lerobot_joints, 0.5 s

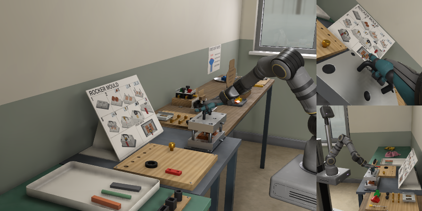R joints -44 33 -67 111 96 45 -89, 560 -20 90, 18 11 -98, 96 20 20, 0, tips 52 82 66, 19 37 49, 5 38 46. Torso joints 493. Base. Camera -260 1368 557, 60 -76 -25, -78 -62 2
{"j1.pos": -44.3, "j2.pos": 33.5, "j3.pos": -67.1, "j4.pos": 111.0, "j5.pos": 96.2, "j6.pos": 45.3, "j7.pos": -88.7, "grip.pos": 0, "thumb_x.pos": 51.8, "thumb_y.pos": 81.8, "thumb_z.pos": 66.4, "index_x.pos": 19.0, "index_y.pos": 36.7, "index_z.pos": 49.3, "middle_x.pos": 4.6, "middle_y.pos": 38.3, "middle_z.pos": 45.9, "t1.pos": 492.7, "forward.pos": 0.0, "left.pos": 0.0, "turn_left.pos": 0.0}

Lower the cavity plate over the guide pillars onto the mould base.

{"j1.pos": -43.8, "j2.pos": 34.4, "j3.pos": -66.0, "j4.pos": 112.1, "j5.pos": 98.5, "j6.pos": 44.5, "j7.pos": -91.0, "grip.pos": 0, "thumb_x.pos": 54.3, "thumb_y.pos": 80.0, "thumb_z.pos": 66.6, "index_x.pos": 19.3, "index_y.pos": 38.1, "index_z.pos": 47.4, "middle_x.pos": 4.5, "middle_y.pos": 41.0, "middle_z.pos": 44.2, "t1.pos": 493.1, "forward.pos": 0.0, "left.pos": -0.2, "turn_left.pos": 0.0}
